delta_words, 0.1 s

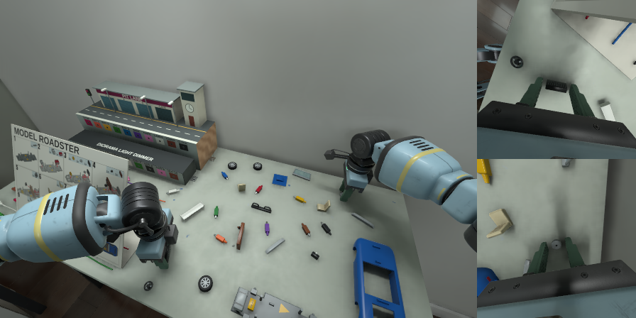R 351 559 450, 0 100 1, 30 -1 95, 34. L -188 555 249, 1 100 0, -1 0 100, 53. Base. Head 0 42. Camera 574, 0 67 74, 100 0 0

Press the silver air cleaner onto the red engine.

R right 0 close 32 L right 0 close 38 B500500500
